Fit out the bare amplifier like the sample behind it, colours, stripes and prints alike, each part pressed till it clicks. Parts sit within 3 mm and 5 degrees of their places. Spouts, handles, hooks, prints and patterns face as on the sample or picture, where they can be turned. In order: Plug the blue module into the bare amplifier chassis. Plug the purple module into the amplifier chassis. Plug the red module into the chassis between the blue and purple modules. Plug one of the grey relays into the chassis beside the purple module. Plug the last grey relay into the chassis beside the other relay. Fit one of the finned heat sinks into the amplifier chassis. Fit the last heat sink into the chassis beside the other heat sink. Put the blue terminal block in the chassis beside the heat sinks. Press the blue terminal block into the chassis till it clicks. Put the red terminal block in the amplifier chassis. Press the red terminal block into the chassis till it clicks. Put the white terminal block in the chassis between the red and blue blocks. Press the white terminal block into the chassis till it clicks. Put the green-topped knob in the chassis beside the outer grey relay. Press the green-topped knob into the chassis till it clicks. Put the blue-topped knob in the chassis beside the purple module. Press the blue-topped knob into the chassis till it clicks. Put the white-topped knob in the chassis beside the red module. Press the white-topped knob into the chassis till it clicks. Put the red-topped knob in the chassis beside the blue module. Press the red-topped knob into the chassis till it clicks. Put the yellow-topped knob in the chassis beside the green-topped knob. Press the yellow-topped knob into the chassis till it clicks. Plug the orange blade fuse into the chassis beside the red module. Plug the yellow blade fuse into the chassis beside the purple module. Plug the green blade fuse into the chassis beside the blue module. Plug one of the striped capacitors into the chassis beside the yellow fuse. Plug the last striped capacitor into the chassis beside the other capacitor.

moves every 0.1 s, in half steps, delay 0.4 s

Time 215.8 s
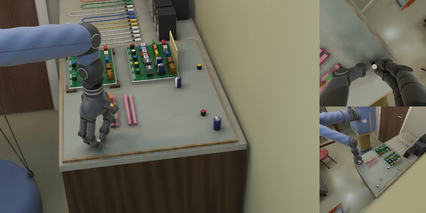C535 R450762586500600500442500418008t500485677i515515678m485515678e380638513

Rt500508496i500494497m500493497
R498492502
R498482504i500496499e498488502
R493464516
R488440535498502500500
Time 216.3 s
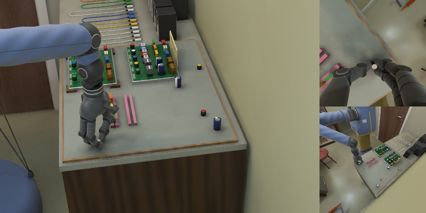C535 R450762586500600500442500418005t500486677i515514678m485514678e380638513

R481436563498506500500t500505498m500494498
R473448593498506500500i500497499m500495498
R468468609498506502500m500494498e553470551
R466486616500508504500t500506498i500496499e563474561
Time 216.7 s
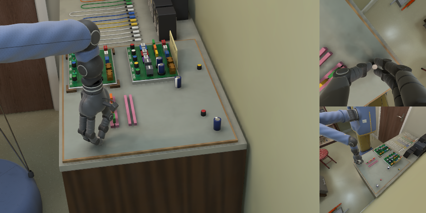C535 R449758587500600500442500418003t500487676i515512677m485513678e379635514

R464496620500508502500t500507498m500493498e567484566
R462500618500508502500e566490570
R464498618500508502500e566490576
R464498620500508502500m500493497e566490580
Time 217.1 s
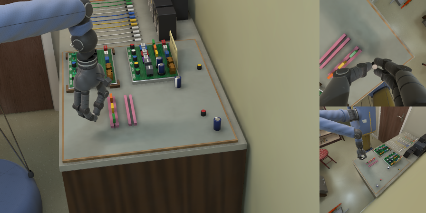C535 R444748605500600498439499421003t500487676i515512677m485513678e387628522

R464496620500506502500e566492588
R464496618500506502500e561492589
R464498618500508502500e559498595
R464498618500508502500e555498597
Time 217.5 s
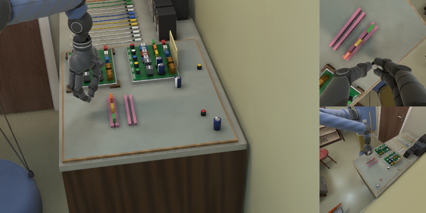C535 R436747631499600497434497425003t500487676i515512678m485513678e403623539

R464498618502508502500e549498603
R464498618502508500500
R464500618500508500500
R464498618500508502500t500505498m500494498
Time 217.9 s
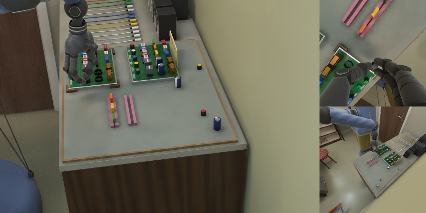C535 R429747658498600497430496429003t500487676i515512678m485513678e417620562

R466504612500506502500i500497499m500495498e531510606
R469514599500506502500e525514597
R476516575m500494498
R486514541502502500500m500495498
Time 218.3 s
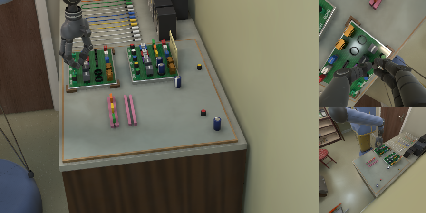C535 R421747684497600496426495433003t500487676i515512678m485513678e428620588

R493508518t500504498
hold
hold
hold
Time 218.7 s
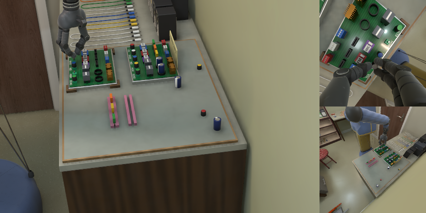C535 R415750705495600495423493437003t500487677i515512678m485513678e434622611

R498502502
R498504502502500498500
R498506502
R498506502
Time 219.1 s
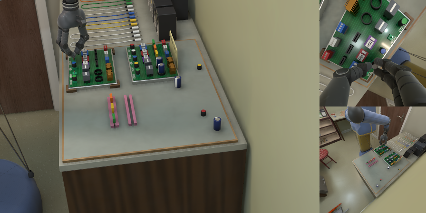C535 R414751707495600496423494437004t500487676i515512678m485513678e434623612

R498508502
R498508502
hold
hold
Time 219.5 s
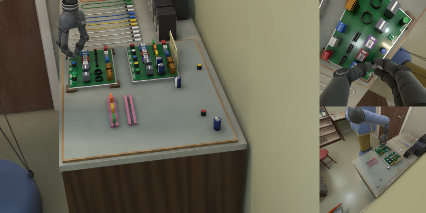C535 R414752707496600498423495437004t500487676i515512678m485513678e435624612

hold
R498502502t500502499i500499499m500497499
R498506502t500499500i500499500m500499500
Rt500499500i500502500m500502500
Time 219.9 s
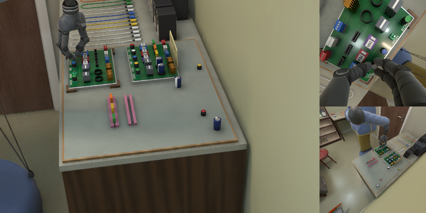C535 R414754707496600498423495437004t500487676i515512678m485513678e435626612

R498502502t500498500i500503500m500503500
Rt500496500i500505500m500504500
Rt500493500i500508500m500507500
Ri500508501m500507500
Ri500504501m500504500
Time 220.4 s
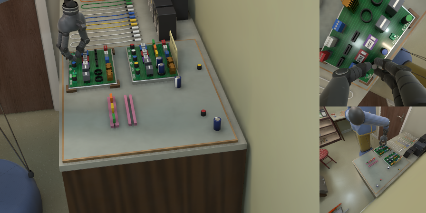C535 R414755707496600497422495437006t500485677i515513678m485514678e435626612

Ri500501500m500501500
R498496502
R498488502
R498478500
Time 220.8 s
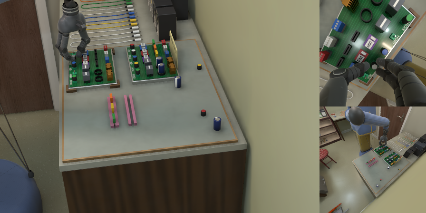C535 R414756707496600498423495437018t500479677i515520678m485520678e436627612

R492472496502500498500
R483474489
R475484483502500496500
R473496481502500494500
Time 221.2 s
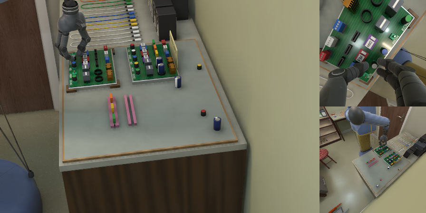C535 R414754707496600498423495437021t500478677i515521678m485521678e435626612

R481508489e498500492
R492514498500500498500e502508500
R498516502e504514502
R498520502
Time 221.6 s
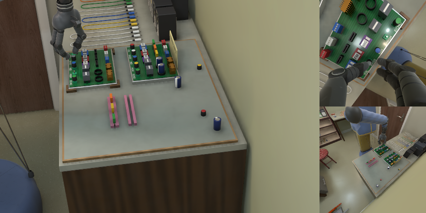C535 R410750704499600500422499437021t500478677i515521678m485521678e434623608

R496526500t500497501
R496530498t500496502
R494530498t500495503
Rt500494505
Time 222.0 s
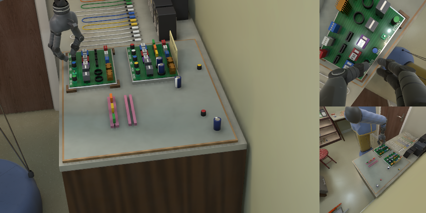C535 R409752703501600501422501437019t500480675i515521678m485521678e434623608

Rt500493505
R494528498t500492506
R494526498t500491506
R494510498t500490507
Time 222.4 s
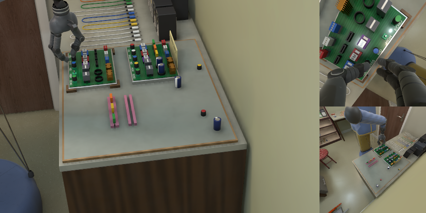C535 R409753704503600502422503437017t500481673i515521678m485521678e434624607

R494494498t500489506
R496488500t500490505
R500484502t500492503
R504478498t500499500
R515476491t500505497
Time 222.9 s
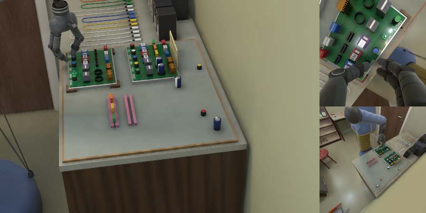C535 R409752703502600502422503437018t500480676i515521678m485521678e434624607

R541484474t500506496
R568492457t500505497e487498437
R589498445e484500429
R599498439e484506427
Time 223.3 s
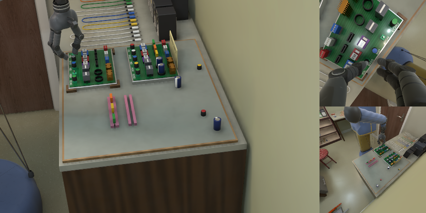C535 R409749703500600500422500437028t500471681i515521678m485521678e433622606

R601498437e484510431
R603500435e483508439
R603498437e485508447
R603498437e486506453
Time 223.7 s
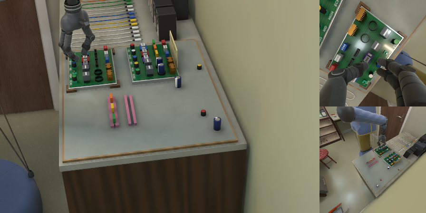C535 R424747694500600500423500437021t500477677i515521678m485521678e430620594

R603498435e490510463
R605498435e491508472
R603498437e495508482
R603498437e497508486
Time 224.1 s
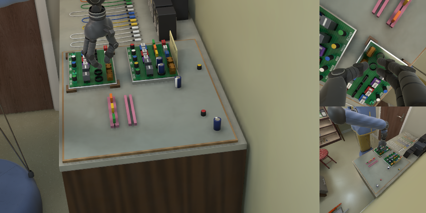C535 R447747679499600500423500437021t500477677i515521678m485521678e426622580

R603498435e500510492
R603498435e504510500
R603498437e508512508
R603498439e511514517
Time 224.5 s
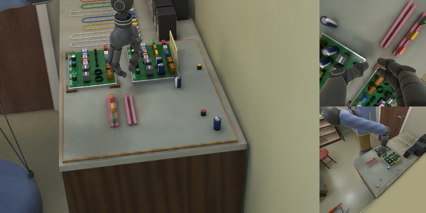C535 R470747664499600500423499437021t500477677i515521678m485521678e424623574

R605496437
R605496437
R603498437
R601500439
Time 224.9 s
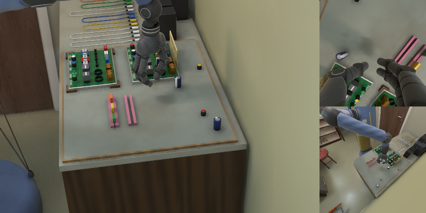C535 R494747649499600500423499437021t500477677i515521678m485521678e425624574

R593512445498498498500
R578520456
R549520473
R525514487
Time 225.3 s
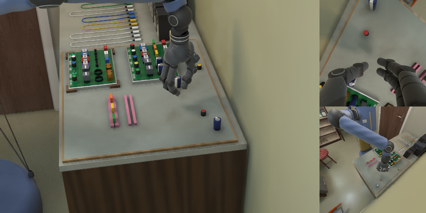C535 R518747635499600500423499437021t500477677i515521678m485521678e428628580

hold
hold
R498498504
hold
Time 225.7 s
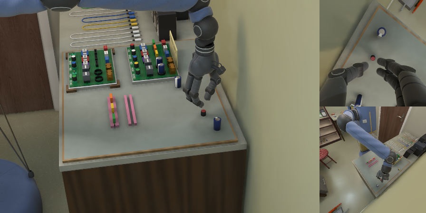C535 R535751624499600500423499436021t500477677i515521678m485521678e433635590

R498500502
R498510504
R496522504498502498500
R496532504
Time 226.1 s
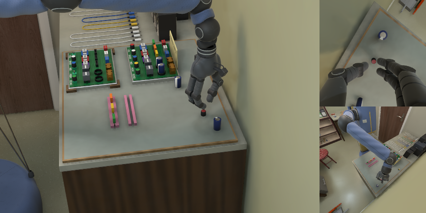C535 R536752623500600500423500436021t500477677i515521678m485521678e434636590

R498534502
R498528502
R496518502
R496506502
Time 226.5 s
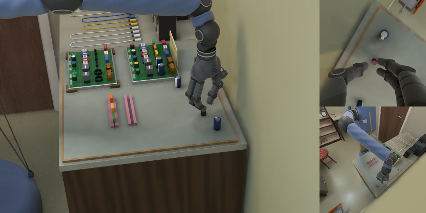C535 R536755623500600499423500437021t500477677i515521678m485521678e434638590

hold
hold
Rt500504500i500496500m500495500
Rt500505500
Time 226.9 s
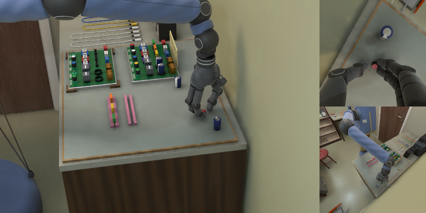C535 R536762624500600499423500437021t500477677i515521678m485521678e435642590

Ri500496500m500494500
Rt500505500i500496500m500494500
Rt500505500i500496500m500494500
Rt500506500i500496500m500494500
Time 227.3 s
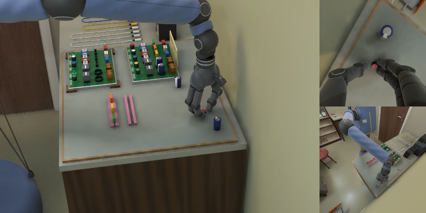C535 R536762624501600499423500437018t500479677i515519678m485520678e435642590

Rt500506499i500495500m500494499
Rt500501499i500495500m500499499
Rt500504498i500499499m500498499
Rt500507497i500498498m500496498
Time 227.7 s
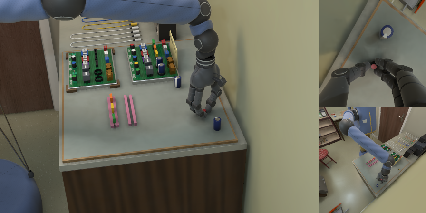C535 R536762624501600499423500437008t500483677i515515678m485513678e435642590

Rt500510497i500496498m500493498
Rt500510497i500495498
hold
R496490502t500508497
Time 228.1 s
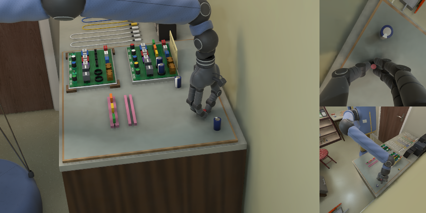C535 R536762624501600499423500437006t500484677i515513678m485511678e435642590

R494476504
R479452517i500494498m500493497
R458436532
R431444551
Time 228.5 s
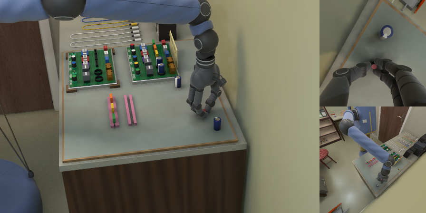C535 R536762624501600499423500437004t500486677i515513678m485510678e435642590

R412462568
R404480575498500502500
R400494579
R400498581500500504500
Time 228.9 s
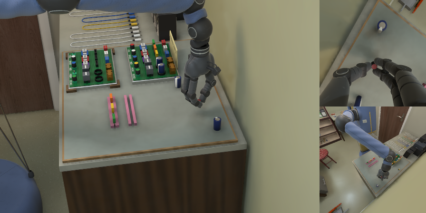C535 R530752628501600499422500437003t500486677i515513678m485510678e432635586

R400498579
R398498579
R398500579500500504500e503498510
R398500579e507498518
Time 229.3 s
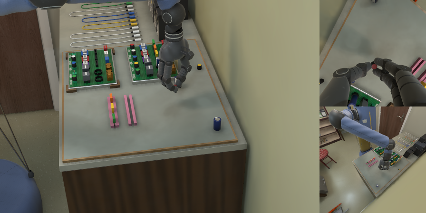C535 R509749644501600498422500437003t500486677i515513678m485510678e428629580

R400498579500500504500e509502522
R398500579e511504527
R398500581500500504500e512504533
R398500579e514504539
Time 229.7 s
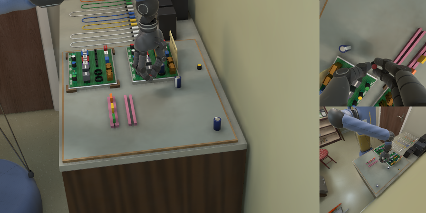C535 R487749661501600497423499437003t500486677i515513678m485510678e428627579

R400498579500500504500e507474554
R400498579e505464560
R400498579500500504500e511486559
R400500579e515504559
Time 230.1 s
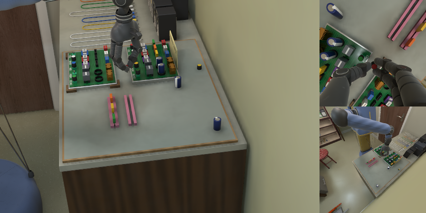C535 R465749678499600497423498437003t500486677i515513678m485510678e429626585

R400500579e515508563
R400498579500502504500e515510567
R402500577e512508571
R410506569e510510571
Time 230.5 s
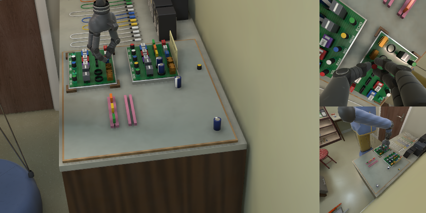C535 R443749695498600496423496437003t500486677i515513678m485510678e431620598

R425510558
R450510539
R473508521
R490502507
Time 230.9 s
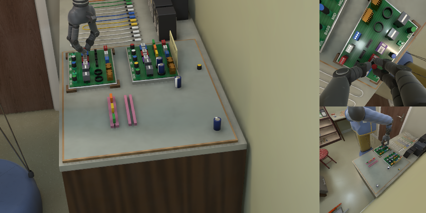C535 R421749712497600496422495438003t500486677i515513678m485510678e434621614

R496498502502500502500
R498498502
hold
hold
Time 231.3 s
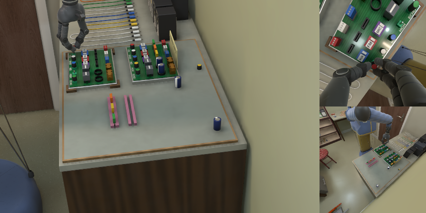C535 R412751719496600496422495438003t500486677i515513678m485510678e435623625

hold
R498500502500500502500
R498502502502500502500
R498504502
R498506500
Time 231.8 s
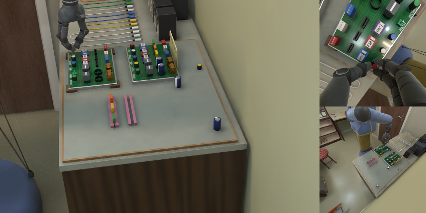C535 R412751719496600497422495438003t500486677i515513678m485510678e435623624

R498508502
R498508502
R498504502
R498502502
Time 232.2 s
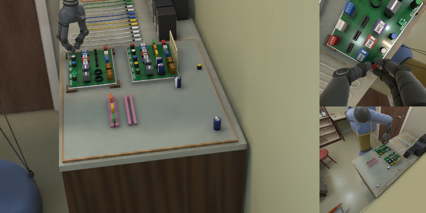C535 R412752719494600498422494437003t500486677i515513678m485510678e436625623

hold
hold
R498502502t500505498i500495498m500495498
R498506502t500502499i500498499m500498499
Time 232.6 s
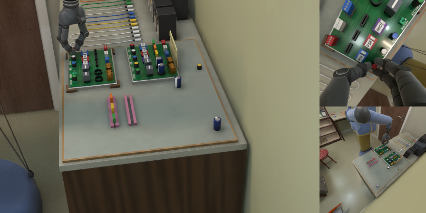C535 R412754719494600498422494438003t500486677i515513678m485510678e436626624

Rt500499500i500501500m500501500
R500502502t500498500i500502500m500502500
Rt500497500i500503500m500503500
R498500502t500496500i500504500m500504500
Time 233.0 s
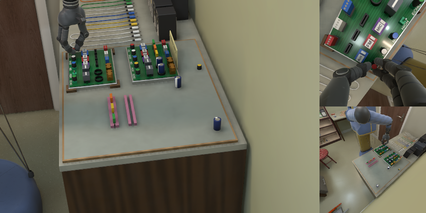C535 R412755719494600498422494438003t500486677i515513678m485510678e436626624

Rt500494500i500508500m500511500
Ri500508500m500511500
Ri500504500m500507500
R498496502i500500501m500501500
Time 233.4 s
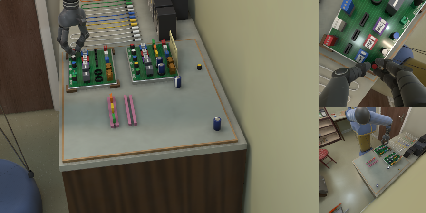C535 R412755719494600498422494438009t500483677i515516678m485513678e436627624

R498488502i500498500
R496478500
R490472495500500498500
R485474489502500496500
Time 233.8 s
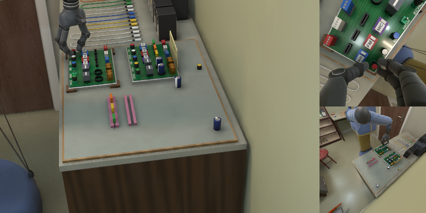C535 R412755719495600498422494438022t500478677i515523678m485523678e436627624

R477486483502500492500
R473498481502500492500
R479508489e498496496
R492514498500500498500e502506502
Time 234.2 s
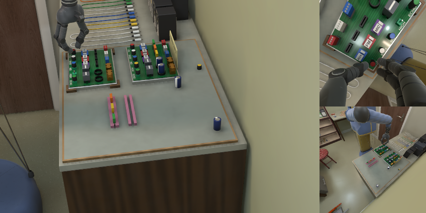C535 R411751718496600498422496437021t500478677i515521678m485521678e436624623

R498516502
R498520502
R496528500t500498501
R496532498t500497502
